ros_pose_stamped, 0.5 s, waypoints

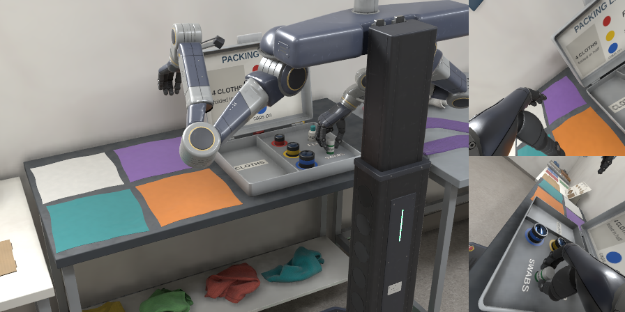R 259 -67 57, 0 0 -100, 26 97 0, 16, tips 15 31 124, 24 63 126, 6 61 124, -10 43 56, -22 42 51. L 329 400 293, 0 0 -100, -100 0 0, 96, tips 15 12 123, 21 -106 124, 4 -106 125, -13 -107 122, -28 -104 102. Base. Camera -1224 949 924, 81 -37 -45, -43 -90 -3
right_pose: {position: {x: 0.2593, y: -0.0667, z: 0.0571}, orientation: {x: 0.132, y: 0.991, z: -0.001, w: 0.002}}
right_gripper: {position: 0.0160}
right_thumb: {thumb_x: 0.0148, thumb_y: 0.0309, thumb_z: 0.1241}
right_index: {index_x: 0.0237, index_y: 0.0625, index_z: 0.1257}
right_middle: {middle_x: 0.0061, middle_y: 0.0613, middle_z: 0.1243}
right_ring: {ring_x: -0.0098, ring_y: 0.0429, ring_z: 0.0557}
right_little: {little_x: -0.0215, little_y: 0.0416, little_z: 0.0513}
left_pose: {position: {x: 0.3287, y: 0.4003, z: 0.2928}, orientation: {x: -0.707, y: 0.707, z: -0.001, w: 0.000}}
left_gripper: {position: 0.0960}
left_thumb: {thumb_x: 0.0151, thumb_y: 0.0120, thumb_z: 0.1231}
left_index: {index_x: 0.0211, index_y: -0.1057, index_z: 0.1242}
left_middle: {middle_x: 0.0040, middle_y: -0.1062, middle_z: 0.1253}
left_ring: {ring_x: -0.0125, ring_y: -0.1069, ring_z: 0.1215}
left_little: {little_x: -0.0281, little_y: -0.1044, little_z: 0.1022}
base: {forward: 0.0000, left: 0.0000, turn_left: 0.000}

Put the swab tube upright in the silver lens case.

right_pose: {position: {x: 0.2594, y: -0.0661, z: 0.0578}, orientation: {x: 0.132, y: 0.991, z: -0.002, w: 0.001}}
right_gripper: {position: 0.0219}
right_thumb: {thumb_x: 0.0148, thumb_y: 0.0273, thumb_z: 0.1240}
right_index: {index_x: 0.0240, index_y: 0.0667, index_z: 0.1256}
right_middle: {middle_x: 0.0060, middle_y: 0.0651, middle_z: 0.1244}
right_ring: {ring_x: -0.0099, ring_y: 0.0431, ring_z: 0.0553}
right_little: {little_x: -0.0211, little_y: 0.0416, little_z: 0.0514}
left_pose: {position: {x: 0.3290, y: 0.4003, z: 0.2928}, orientation: {x: -0.707, y: 0.707, z: 0.000, w: 0.000}}
base: {forward: 0.0001, left: 0.0000, turn_left: 0.000}
